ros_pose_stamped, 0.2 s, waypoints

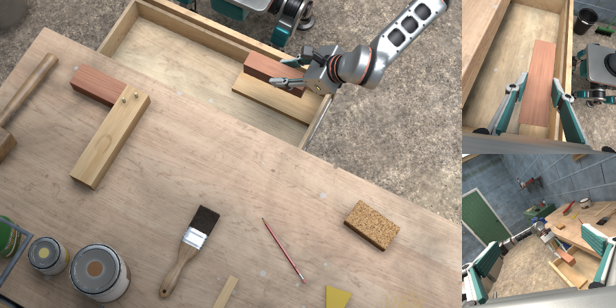R 438 11 1295, 41 91 -7, 87 -41 -28, 144. L 581 367 911, 0 -71 -71, -100 -1 0, 44. Camera 1276 633 2305, -30 -19 -93, -47 88 -2
right_pose: {position: {x: 0.4382, y: 0.0110, z: 1.2952}, orientation: {x: -0.664, y: -0.306, z: -0.513, w: 0.449}}
right_gripper: {position: 0.1439}
left_pose: {position: {x: 0.5807, y: 0.3675, z: 0.9112}, orientation: {x: 0.656, y: -0.650, z: 0.271, w: 0.270}}
left_gripper: {position: 0.0441}

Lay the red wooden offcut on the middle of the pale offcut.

right_pose: {position: {x: 0.4381, y: 0.0109, z: 1.2951}, orientation: {x: -0.664, y: -0.306, z: -0.513, w: 0.449}}
left_pose: {position: {x: 0.5803, y: 0.3680, z: 0.9084}, orientation: {x: 0.656, y: -0.650, z: 0.271, w: 0.270}}
left_gripper: {position: 0.0345}
